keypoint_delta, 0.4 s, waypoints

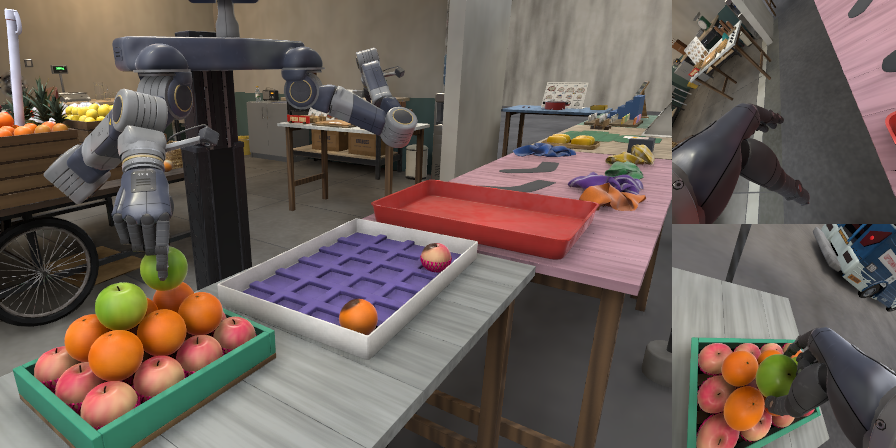R -263 274 662, 1 100 1, 28 1 -96, 41, tips 15 9 125, 15 85 125, 6 45 63, -10 42 56, -22 42 51. L 154 188 1731, 0 100 0, -32 0 -95, 96, tips 15 12 123, 21 -106 124, 4 -106 125, -13 -107 122, -28 -104 102. Base. Camera 1257, 0 31 95, 100 1 0

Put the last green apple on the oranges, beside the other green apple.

R498511496504501481494500511t500519498i501481498m500499501r500500500l500500500 L500500500 B500500500
